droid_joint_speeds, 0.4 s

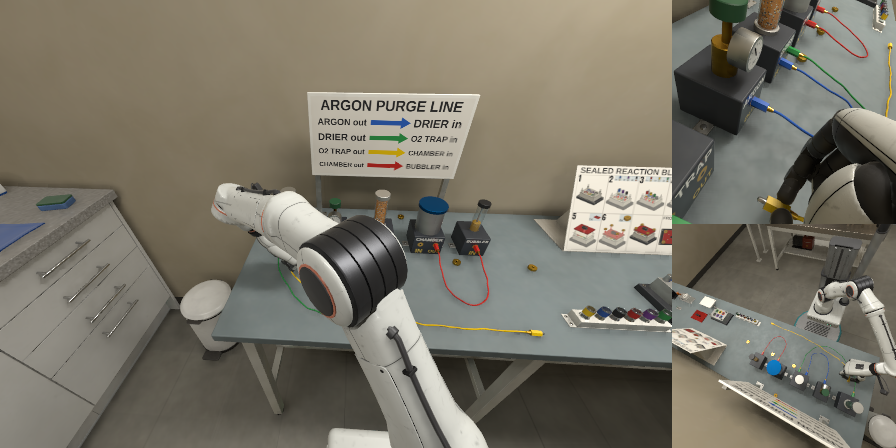R joints -44 33 78 -59 99 118, 594 335 899, 25 15 -96, -1 -99 -15, 0, tips 24 50 155, 26 77 158, 9 65 89, -14 62 79, -32 59 72. Torso joints 412. Base. Camera 27 163 1491, 79 4 -62, 6 -100 0

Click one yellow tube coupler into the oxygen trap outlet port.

[0.13, 0.33, -0.48, -0.05, 0.20, -0.20, 1.00, 0.004, 0.017, -0.008, 0.005, -0.015, -0.012, 0.000, 0.000, 0.000, 0.000, 0.000, 0.000, 0.000, 0.000, 0.000, 0.000, 0.000, 0.000, 0.000]
